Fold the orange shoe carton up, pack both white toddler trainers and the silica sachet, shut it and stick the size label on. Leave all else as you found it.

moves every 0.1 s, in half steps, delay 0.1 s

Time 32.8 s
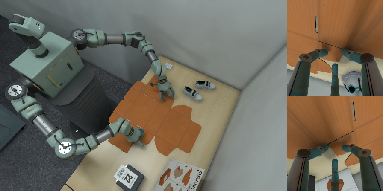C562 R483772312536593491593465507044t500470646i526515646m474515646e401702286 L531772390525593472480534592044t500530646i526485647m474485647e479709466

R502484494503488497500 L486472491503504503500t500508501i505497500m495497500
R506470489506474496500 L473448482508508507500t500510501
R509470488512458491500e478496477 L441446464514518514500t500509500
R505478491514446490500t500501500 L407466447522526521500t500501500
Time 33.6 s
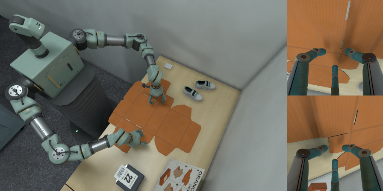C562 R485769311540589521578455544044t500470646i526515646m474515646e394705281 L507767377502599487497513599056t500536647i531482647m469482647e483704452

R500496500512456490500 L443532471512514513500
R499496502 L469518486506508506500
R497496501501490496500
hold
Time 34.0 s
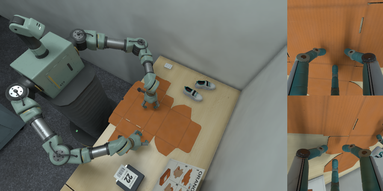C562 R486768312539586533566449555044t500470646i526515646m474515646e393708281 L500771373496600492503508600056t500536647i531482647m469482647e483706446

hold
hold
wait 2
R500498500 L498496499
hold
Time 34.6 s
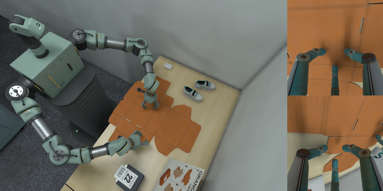C562 R486768312538586533565449556044t500470646i526515646m474515646e393708281 L500772373496600492503508600056t500536647i531482647m469482647e483706446

hold
R497498501 L498496499
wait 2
L496518499
R497500501 L494536498
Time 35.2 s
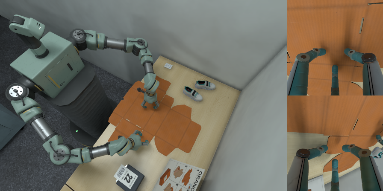C562 R486768312538586533565449556044t500470646i526515646m474515646e394708282 L500771373496600492503508600056t500536647i531482647m469482647e483706446

R497510501 L492536499
R499522504
R503522510
R508512514 Lt500502501
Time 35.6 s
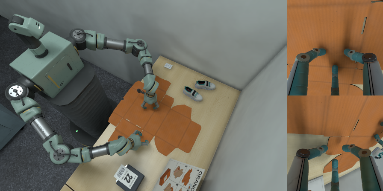C562 R486770312538586533565449556044t500470646i526515646m474515646e394709282 L500774373497600493503507600055t500534646i531482647m469482647e483708445

R511502517 Lt500503501
R509498516
R506494513
R503490510 Lt500503502
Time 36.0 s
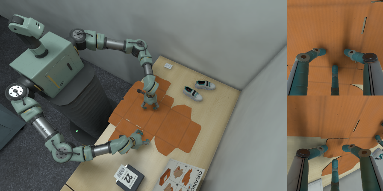C562 R487772314538586533566449556045t500469646i526515646m474515646e395710284 L500774373497600494503506600055t500535645i531482647m469482647e483707444

R502484507t500502500
R502476507t500503500
R503466510t500504500 Lt500502503
R504458512t500505499
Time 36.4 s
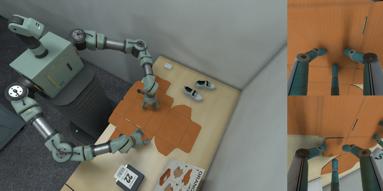C562 R487770314538586533566450556046t500467647i526515646m474515646e396709284 L500774373497600494503506600056t500536646i531482647m469482647e483707444

R508452518t500506499
R512448526t500507499 L495518502t500503502
R519448537t500507499
R522450540t500508498
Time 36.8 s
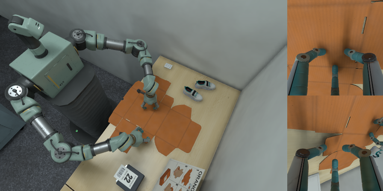C562 R488763316538587532566450556046t500467647i526515646m474515646e397705284 L500774373497600494503506600055t500536647i531482647m469482647e483707444

R508460518t500508498
R490484488
R472536456503500497500t500503499
R464580442506500496500t500497501e454554479
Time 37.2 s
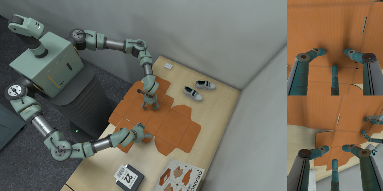C562 R490756319538586533566450556041t500474646i526515646m474515646e399701284 L500774373497600494503506600055t500535647i531482647m469482647e483707444

R472578456506500496500t500496501 Lt500504502
R484546475t500496501
Lt500504502
hold
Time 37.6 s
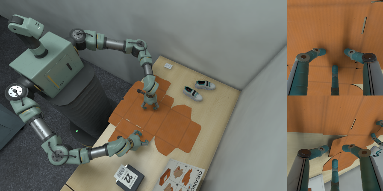C562 R485768311540585535564447555043t500471646i526515646m474515646e392709281 L500774373497600494503506600056t500536647i531482647m469482647e483707444

Rt500499500
hold
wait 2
R503498503
Lt500504501
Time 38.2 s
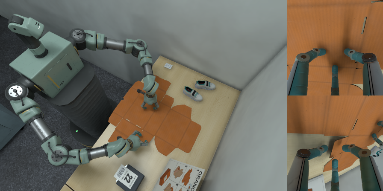C562 R485768311540585535564447555044t500470647i526515646m474515646e392709281 L500774373497600494503506600055t500536647i531482647m469482647e483707444

hold
hold
hold
R509510516501500496500 Lt500504502
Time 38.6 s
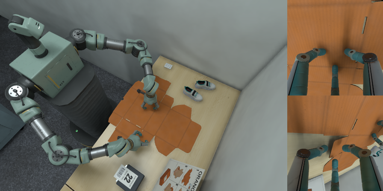C562 R485768311540585535564447555044t500470647i526515646m474515646e392709281 L500774373497600494503506600056t500536646i531482647m469482647e483707444

R517518530504500495500
R522500540
R524466541500500500500 Lt500504502
R526442546497500503500
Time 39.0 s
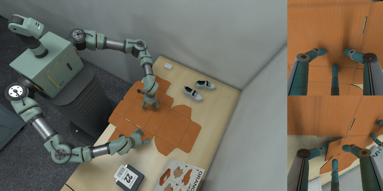C562 R488769316542583537563445554044t500470647i526515646m474515646e394711283 L500774373497600494503506600056t500536646i531482647m469482647e483707444

R532436552494500506500
R538448565492500510500
R544462571489500513500t500501500
R545484576489500513500
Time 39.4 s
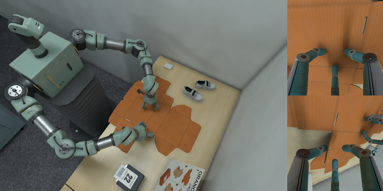C562 R494760324538586534565449556045t500469647i526515646m474515646e401704287 L500774373497600494503506600056t500536646i531482647m469482647e483707444

R544502573489500513500t500502500
R540520566489500513500
R534532557487500512500
R528542546489500513500
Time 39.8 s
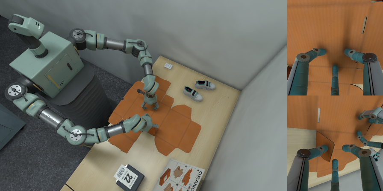C562 R502762337530591527569459560044t500470647i526515646m474515646e415700305 L500774373497600494503506600056t500536646i531482647m469482647e483707444

R520546537490500511500
R514546526493500508500 Lt500505503
R507534515494500504500
R497494497
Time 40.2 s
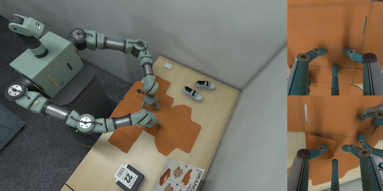C562 R505769342525594523571466562044t500470647i526515646m474515646e421703318 L500774373497600494503506600055t500536647i531482647m469482647e483707444

R485450477501502498500e487474455
R471426457505502493500t500500499e471462411
R457424442507500492500e454462392 Lt500506502
R449428437509500493500
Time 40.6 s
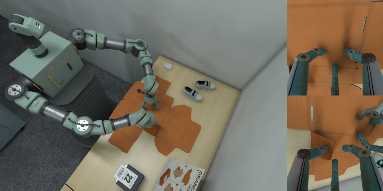C562 R502762338527594523571465561044t500471646i526515646m474515646e419699311 L500774373497600494503506600055t500535647i531482647m469482647e483707444

R451434437507500492500t500499500
R465452455506500494500t500499501 Lt500505501
R480474478
hold
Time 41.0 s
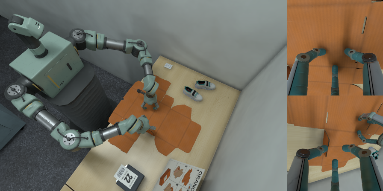C562 R495752329531591527569459559044t500470646i526515646m474515646e410694294 L500774373497600494503506600056t500536647i531482647m469482647e483707444

hold
hold
R498498499 Lt500504502
Rt500499500i501501500m499501500
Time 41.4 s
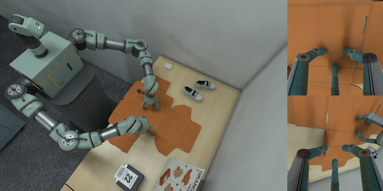C562 R495751329531591527569459559044t500469647i526515646m474515646e409694293 L500774373497600494503506600056t500536646i531482647m469482647e483707444

R472496511500506500500t500493500i506504500m494504500
R433492527500514500500
R396488541500520500500i505503500m495503500
R371484551501526498500 Lt500504502
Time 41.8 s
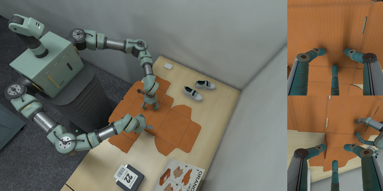C562 R486750332533591525573459555057t500463647i531518647m469518647e403692287 L500774373497600494503506600056t500536646i531482647m469482647e483707444

R361484556502528501500
R355484560502530501500
R354486562502530501500
R354486562502530501500
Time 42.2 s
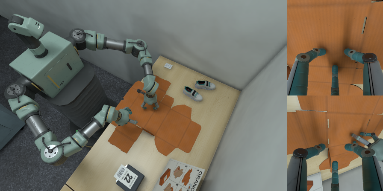C562 R466748340537591520580458543058t500463647i532519647m468519647e396688279 L500774373497600494503506600056t500536646i531482647m469482647e483707444

R365494566503528499500
R391514577504526495500
R425540594504524489500 Lt500504502
R458564610506522483500
